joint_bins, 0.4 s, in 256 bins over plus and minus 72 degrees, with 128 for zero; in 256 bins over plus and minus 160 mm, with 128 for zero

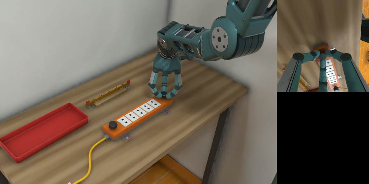R joints 15 6 65 -24 -44 -136, 406 -113 48, -9 7 -99, -70 71 11, 18, tips 0 -18 152, 15 8 152, -14 8 152. Torso joints 845. Base. Camera -174 577 733, 57 -56 -61, -67 -74 5

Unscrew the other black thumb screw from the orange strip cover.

132 127 129 154 136 82 6 128 128 128 128 128 128 128 128 128 128 128 128 128
